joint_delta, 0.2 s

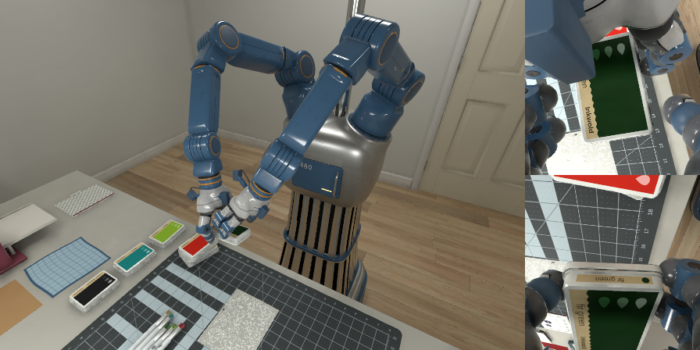R joints 10 60 12 84 -25 29 -165, 583 -104 116, 16 30 -94, -99 4 -16, 62, tips 0 -43 115, 16 42 117, -15 42 117. L joints -17 63 -10 81 31 30 -29, 576 -50 157, 14 -46 -88, -95 20 -26, 76, tips 0 49 116, 15 -49 118, -15 -49 118. Torso joints 278. Camera 1020 294 638, -73 -44 -53, -52 85 0

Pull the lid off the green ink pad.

R500500501500500500500485t500514497i500487498m501487497 L507523510485501486490504t500503500i500499500m500499500
